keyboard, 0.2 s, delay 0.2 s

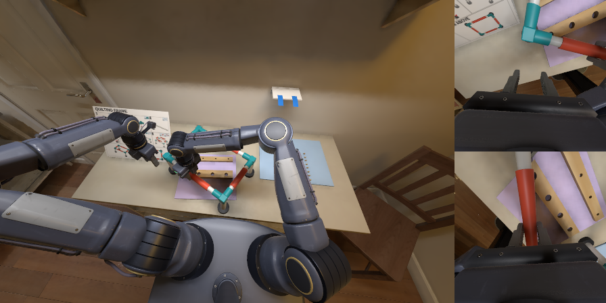R -163 629 323, 0 100 -1, 60 1 80, 27. L -332 567 357, 0 100 0, 87 0 -49, 44. Base. Camera 780, 0 81 59, 100 0 0

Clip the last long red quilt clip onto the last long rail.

R> r1 z20
